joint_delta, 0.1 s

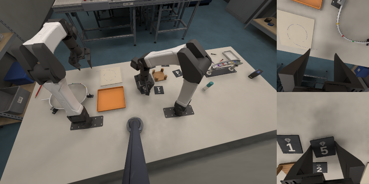R joints 42 12 116 53 90 35, 240 -102 18, -1 -1 -100, -12 99 -1, 69. L joints 0 23 74 81 90 6, 399 295 135, 4 -1 -100, -11 99 -1, 75. Camera -96 -8 627, 47 -6 -88, -12 -99 0

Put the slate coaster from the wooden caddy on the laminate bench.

R500505507486500503490
